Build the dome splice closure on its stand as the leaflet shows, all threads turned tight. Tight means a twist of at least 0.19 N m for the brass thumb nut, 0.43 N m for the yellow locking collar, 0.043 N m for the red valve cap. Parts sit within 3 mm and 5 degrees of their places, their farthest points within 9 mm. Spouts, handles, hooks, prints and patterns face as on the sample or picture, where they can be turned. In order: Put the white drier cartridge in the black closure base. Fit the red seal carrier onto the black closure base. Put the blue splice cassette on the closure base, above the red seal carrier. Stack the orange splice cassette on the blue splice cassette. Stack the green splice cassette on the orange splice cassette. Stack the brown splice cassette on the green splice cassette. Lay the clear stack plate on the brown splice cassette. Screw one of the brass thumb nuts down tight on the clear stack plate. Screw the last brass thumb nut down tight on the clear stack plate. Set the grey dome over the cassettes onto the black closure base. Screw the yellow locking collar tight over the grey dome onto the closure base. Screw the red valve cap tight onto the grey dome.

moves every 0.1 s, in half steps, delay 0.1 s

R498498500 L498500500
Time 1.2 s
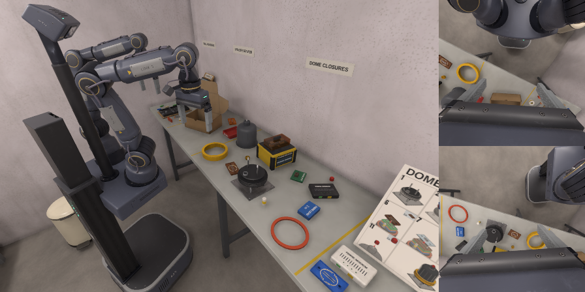C533 R474589418500600500420500559110e397544423 L406587517500600500420500559110e329544517

R498494500 L498494500
R498480500e500482500 L498480500e500482500
R498464500e500464500 L498464498e500464500
R498452498e500456500 L498452498e500456500
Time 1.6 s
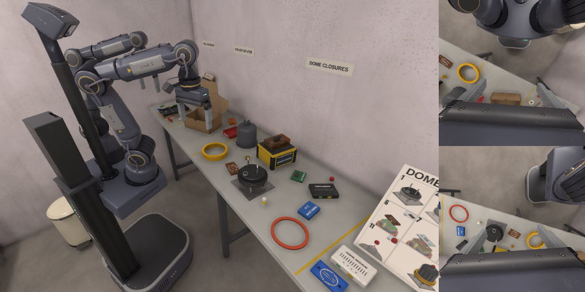C533 R474586418500600500420500559110e397543423 L406584517500600500420500559110e329542517

R496450498e502458500 L498450500e502458500
R498452500e500458500 L498452500e502458500
R498456500e500458500 L498456500e500458500
R498462500e498460500 L496464500e498460500
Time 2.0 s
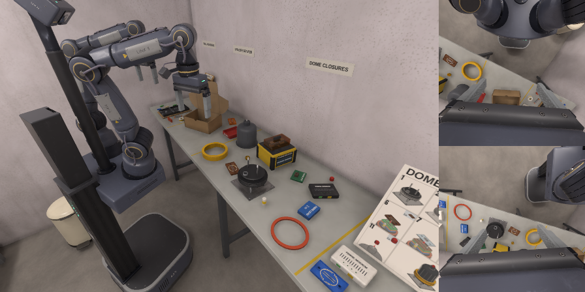C533 R474575418500600500420500559110e397533423 L406573517500600500420500559110e330533516

R498474500e496462500 L496476500e496462500
hold
hold
hold
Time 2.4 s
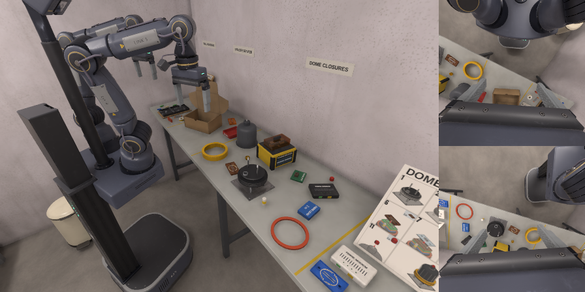C533 R474572418500600500420500559110e397526423 L406569517500600500420500559110e329525517

hold
hold
R508514497500500500460 L489502515
R522534494500500500460 L477508534
R539558488500502500460 L462518562
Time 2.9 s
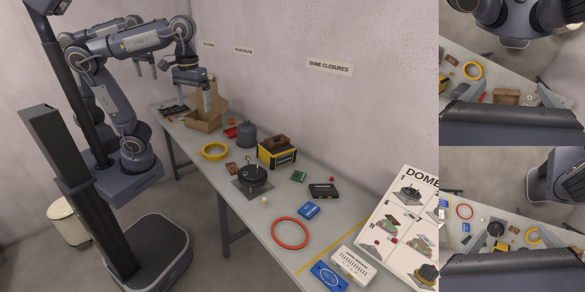C533 R474573418500600500420500559110e397526423 L405569518500600500420500559110e328526517

R553576485500504500460 L450524581
R563588484500504500460 L443526592
R567594481500504498460 L439528598
R568596481500504498468 L438530601
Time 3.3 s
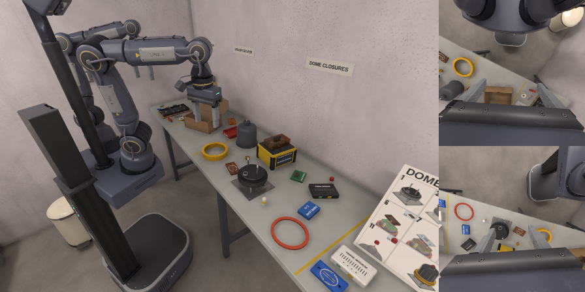C533 R486588415499600500421499561064e408526422 L396574534500600500420500559110e320527519

R570598481500506498500 L438530601
R568594481500506498500 L443526594
R570596479500504498500 L446524586
R568592481500504498500 L460518562
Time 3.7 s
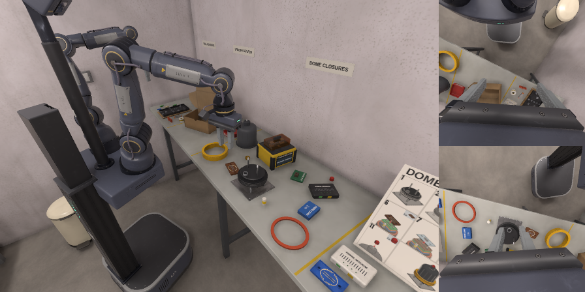C533 R501610410499600500423499564032e427529422 L383581556500600500420500559110e313528521

R570596481500506498500 L472512541
R570596479500506498500 L486506519
R570596479500506498500
R568594479e585564488
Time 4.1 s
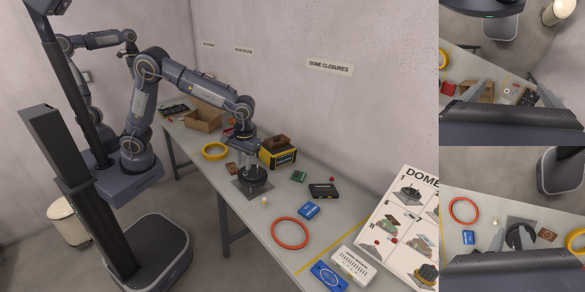C533 R516631406499600500426499567032e448537422 L377584566500600500420500559110e313528521

R567592481500504498500e581570484 L498498498
R557590484
R545582490500502498500
R523560494
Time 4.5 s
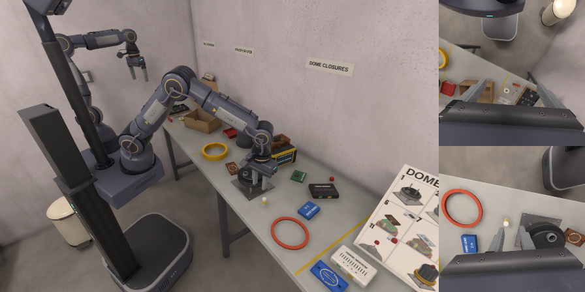C533 R531652402499600500428499569032e466552420 L377584566500600500420500559110e313528521

R508538497
R500516498
R498502500
hold
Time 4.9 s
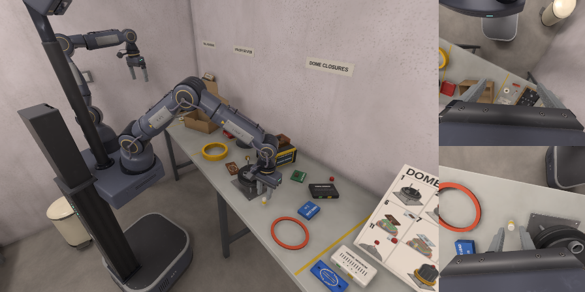C533 R534662401500600500428500569032e472559419 L377584566500600500420500559110e313528521

hold
hold
hold
R496496498 L494498499
R494496499
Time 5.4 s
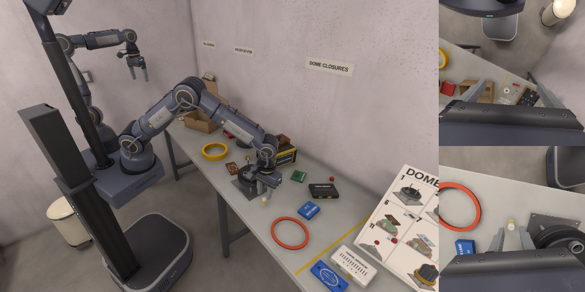C533 R534662401500600500428500569032e472559419 L377584566500600500420500559110e313528521

L494498499
hold
hold
R498514498
R500530498
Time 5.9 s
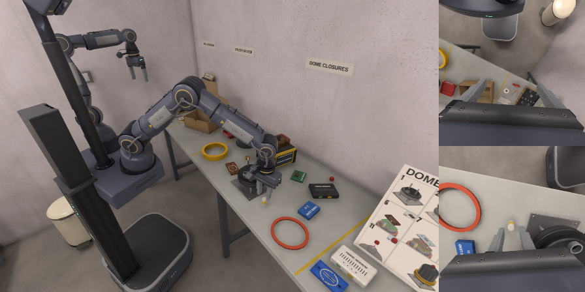C533 R534662401500600500428500569032e471559419 L377584566500600500420500559110e312528521

R500534498
R500526498
R498512498
hold
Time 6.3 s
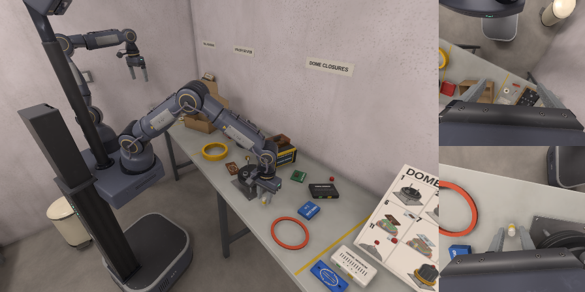C533 R534669401500600500428500569032e474563418 L377584566500600500420500559110e312528521

hold
R498498500500500500468
hold
hold
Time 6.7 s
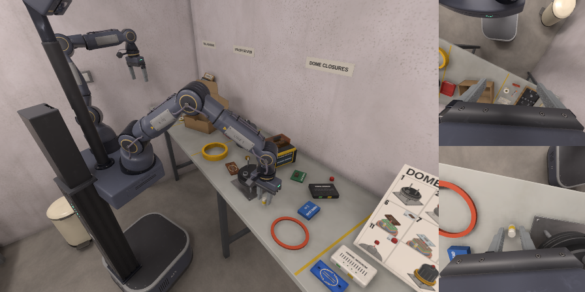C533 R534669401500600500428500569031e474563418 L377584566500600500420500559110e312528521

hold
hold
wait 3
R496482498
R494462501
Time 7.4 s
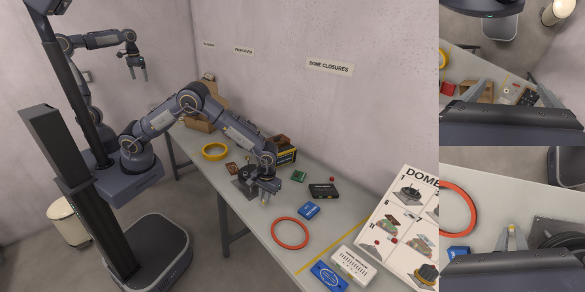C533 R534669401500600500428500569015e474562418 L377584566500600500420500559110e312528521

R487438509
R478420522
R464410538
R451412553498502500500
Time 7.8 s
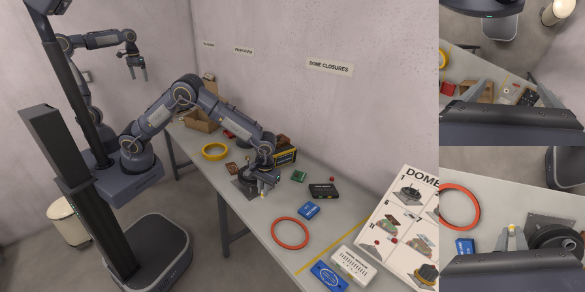C533 R532658403500600500428500569015e469555420 L377584566500600500420500559110e312528521

R447424570
R448438580500500500500
R455462573
R467486555
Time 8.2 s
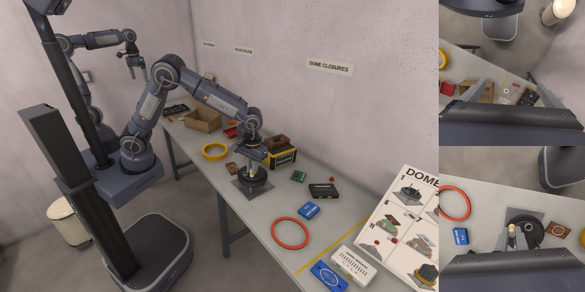C533 R521640420501600499428501570015e453539425 L377584566500600500420500559110e312528521

R481510534
R491526515
R496528504
R496520500
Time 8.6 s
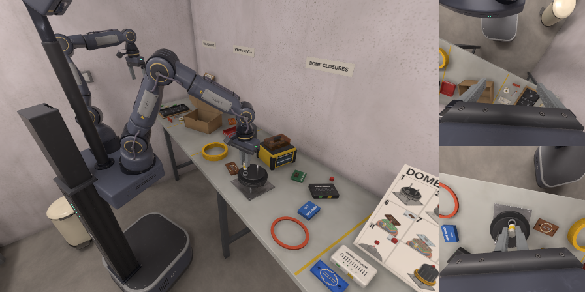C533 R517643426500600499428501570015e453540426 L377584566500600500420500559110e312528521

hold
hold
R498498498
hold
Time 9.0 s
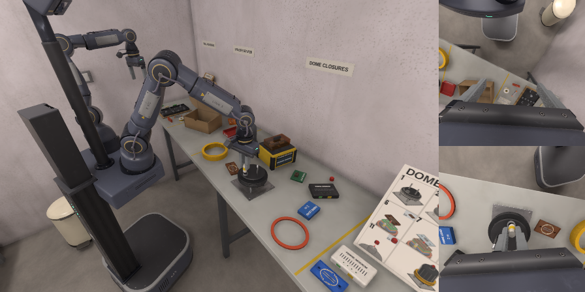C533 R517645426500600499428501570015e454540426 L377584566500600500420500559110e312528521

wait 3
R500498500502500500500
R502500500
R500504498
R498506498
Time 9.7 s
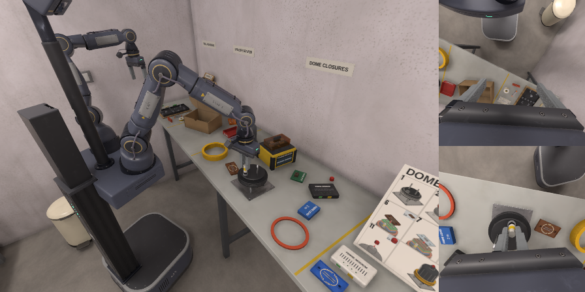C533 R518645426500600500428500570015e454540426 L377584566500600500420500559110e312528521

R498508500
R498508500
R498508498
R498508498
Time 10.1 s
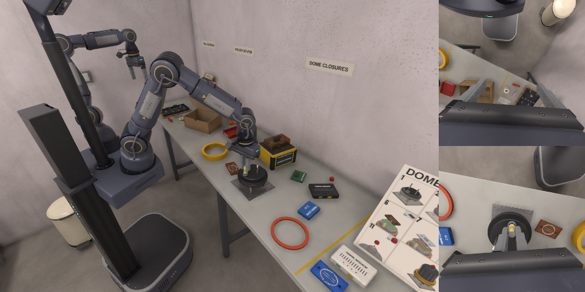C533 R518647426500600500428500570015e455541426 L377584566500600500420500559110e312528521

R498510500
R498506500
R498504500
R498504498
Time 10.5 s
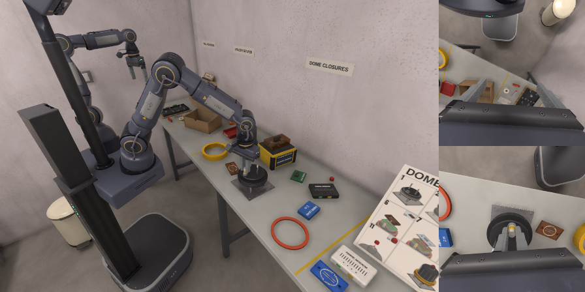C533 R518649426500600500428500570015e456542427 L377584566500600500420500559110e312528521

hold
hold
R498498498
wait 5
R498498500500500500511
hold
hold
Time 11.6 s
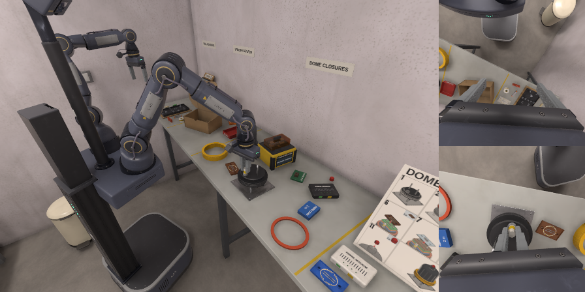C533 R518649426500600500428500570015e456542427 L377584566500600500420500559110e312528521

hold
hold
hold
R496490498
R496476498
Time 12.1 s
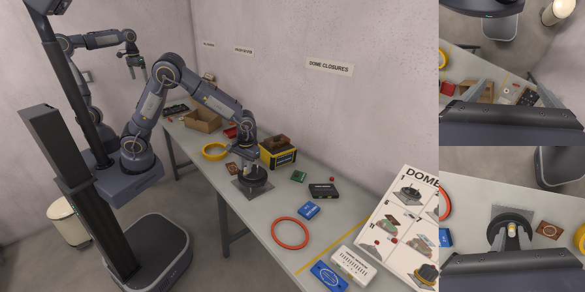C533 R518649426500600500428500570026e456542427 L377584566500600500420500559110e312528521

R498458500
R498440500
R498440500
R498452498
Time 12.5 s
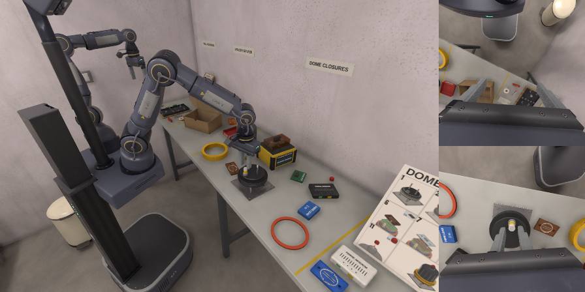C533 R518641426500600500428500570026e452539426 L377584566500600500420500559110e312528521

R498472498
R496488500
hold
hold
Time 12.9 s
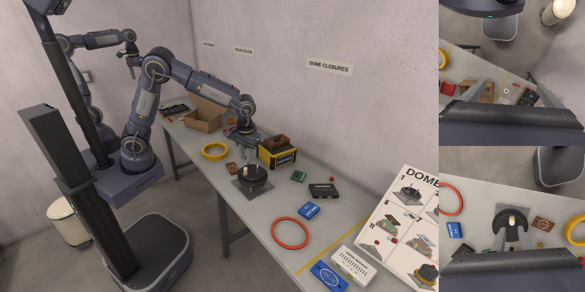C533 R518634426500600500428500570026e449537426 L377584566500600500420500559110e312528521

R498498498
B501498497
B503494490
B507487480
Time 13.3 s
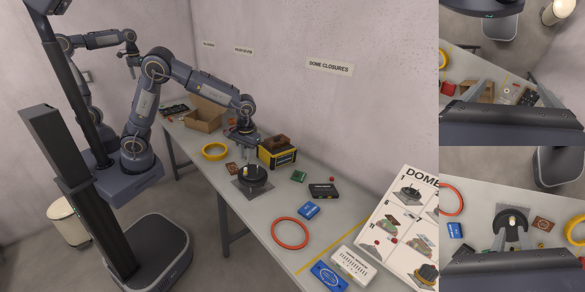C533 R518634425500600500429500570026e450537426 L378584566500600500420500560110e313528521

B510480468
B513474458
B516468449
B519463441
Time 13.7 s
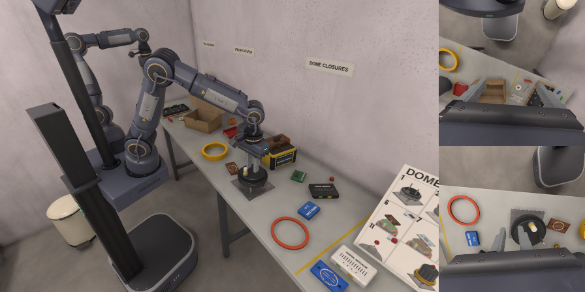C533 R524634406500600500437500577026e455537416 L399584561500600500427500568110e327528523

B520459435
B521455428
B522452423
B523451423
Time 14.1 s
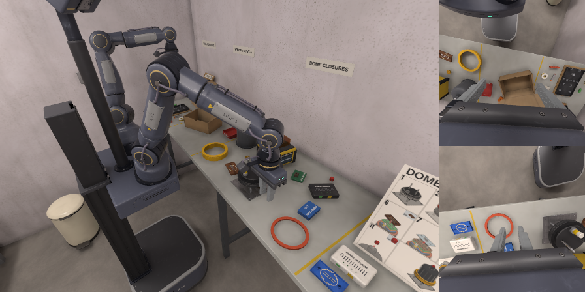C533 R530634369500600500454500589026e464537393 L440584546500600500442500581110e360528524

B524449420
B523450421
B522453425
B521455429
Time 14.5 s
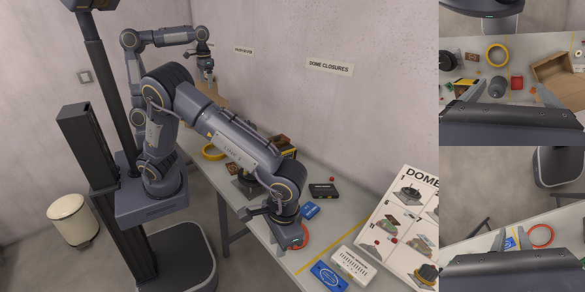C533 R528635324500600500476500597026e469537364 L482584517500600500463500593110e399528515

B520458433
B518463441
B515469450
B513474458
